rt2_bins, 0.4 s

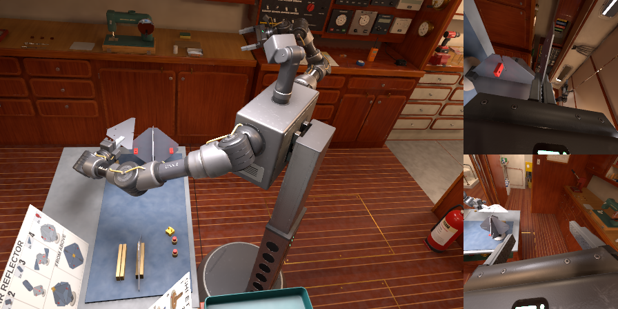R 462 -451 1417, 81 48 -35, 58 -74 34, 110. L 666 204 1069, 22 -98 -1, -2 -1 100, 1. Base. Camera -257 989 2018, 32 -69 -64, -85 -51 13

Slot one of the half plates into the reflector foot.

0 128 128 128 128 128 128 0 130 124 128 127 131 128 255 128 128 128
